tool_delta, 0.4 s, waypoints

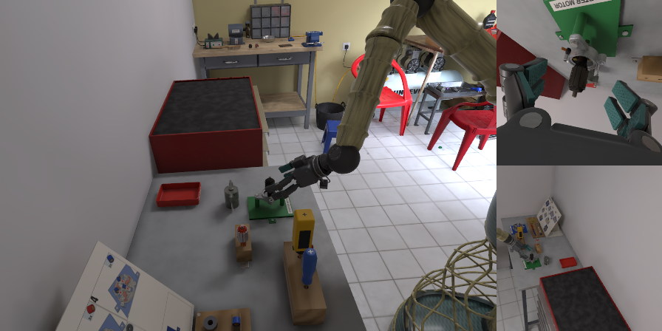R 75 576 720, -71 62 34, -43 0 -90, 100. Camera 695, -2 57 82, 100 4 0

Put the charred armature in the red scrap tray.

R501500522500500500500
